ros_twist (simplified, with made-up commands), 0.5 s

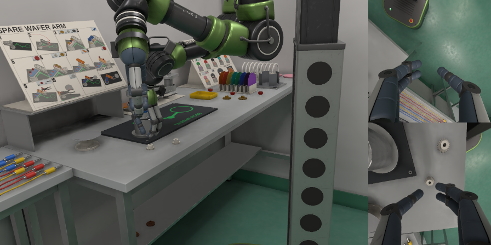R 381 138 59, 0 0 -100, -91 42 0, 24, tips 0 -21 146, 12 20 147, -12 20 147. L 262 462 229, 0 -1 -100, -37 93 -1, 31, tips 0 25 145, 12 -24 146, -12 -24 146. Base. Camera -12 1098 403, 26 -92 -30, -97 -25 -6

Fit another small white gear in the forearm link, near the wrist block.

right_twist: {linear: {x: 0.001, y: -0.011, z: -0.036}, angular: {x: 0.00, y: -0.01, z: 0.00}}
right_gripper: {position: 0.024}
right_thumb: {thumb_x: 0.000, thumb_y: 0.000, thumb_z: 0.000}
right_index: {index_x: 0.000, index_y: 0.000, index_z: 0.000}
right_middle: {middle_x: 0.000, middle_y: 0.000, middle_z: 0.000}
left_twist: {linear: {x: 0.000, y: 0.000, z: 0.000}, angular: {x: 0.00, y: 0.00, z: 0.00}}
left_gripper: {position: 0.031}
left_thumb: {thumb_x: 0.000, thumb_y: 0.000, thumb_z: 0.000}
left_index: {index_x: 0.000, index_y: 0.000, index_z: 0.000}
left_middle: {middle_x: 0.000, middle_y: 0.000, middle_z: 0.000}
cmd_vel: {linear: {x: 0.000, y: 0.000}, angular: {z: 0.000}}
